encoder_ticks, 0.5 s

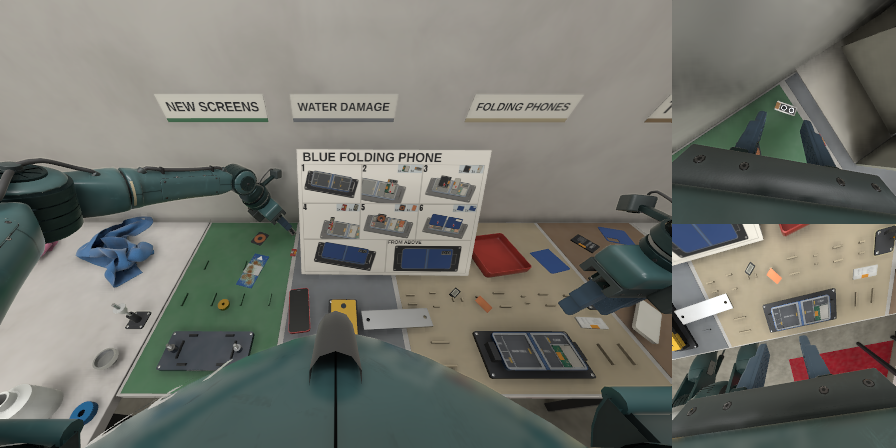R joints 106 103 -96 138 -85 99 35, 256 -380 1031, 0 1 -100, 0 -100 -1, 43. L joints 86 33 -112 72 98 -44 -10, 599 167 864, 26 -28 -93, -72 -69 0, 48. Torso joints 430. Base. Head 0 46. Camera 110 0 1359, 69 0 -72, 0 -100 0
3253,3222,959,3615,1080,3172,2447,43,3022,2422,778,2867,3167,1545,1935,48,430,0,0,2048,2047,2571

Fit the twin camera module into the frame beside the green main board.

3253,3221,959,3615,1080,3172,2447,43,2980,2391,805,2803,3195,1540,1832,43,430,0,0,2048,2049,2570
